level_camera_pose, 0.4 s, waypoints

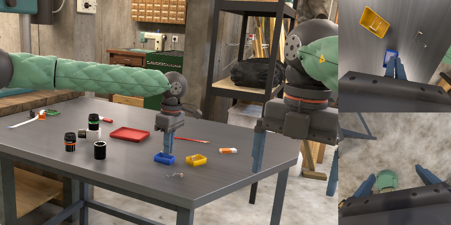R 220 230 501, 0 100 0, 82 0 -57, 110. L 23 390 990, 0 100 -1, -49 -1 -87, 4. Camera 1260, 2 26 97, 100 -7 0
R555557375500600500582500443110 L506597497500600499451499413004

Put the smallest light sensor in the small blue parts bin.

L505600501500600500450500413006
